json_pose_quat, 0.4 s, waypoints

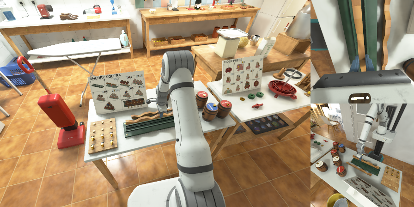R 622 -24 94, 0 2 -100, 100 7 0, 17. Base. Head -11 45. Camera 3 135 853, 69 -13 -71, -19 -98 0
{"arm": {"position": [0.622, -0.024, 0.094], "rotation": [0.006, -0.682, -0.732, -0.005], "gripper": 0.017}, "base": [0.000, 0.000, 0.000], "head": [-0.191, 0.792]}

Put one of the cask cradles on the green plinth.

{"arm": {"position": [0.634, -0.016, 0.050], "rotation": [0.011, -0.682, -0.732, -0.008], "gripper": 0.000}}
